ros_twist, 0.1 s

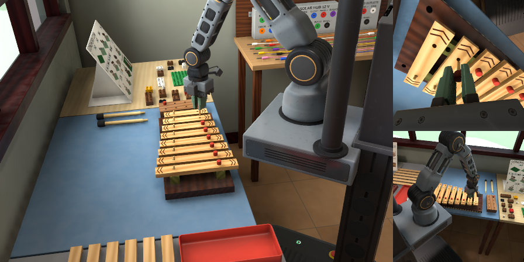R 448 -21 126, 1 -1 -100, -100 10 -1, 12. Base. Camera -232 1101 805, 45 -73 -52, -86 -50 -5

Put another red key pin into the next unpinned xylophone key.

twist: {linear: {x: -0.002, y: 0.001, z: -0.005}, angular: {x: 0.03, y: 0.03, z: 0.00}}
gripper: {position: 0.000}
cmd_vel: {linear: {x: 0.000, y: 0.000}, angular: {z: 0.00}}
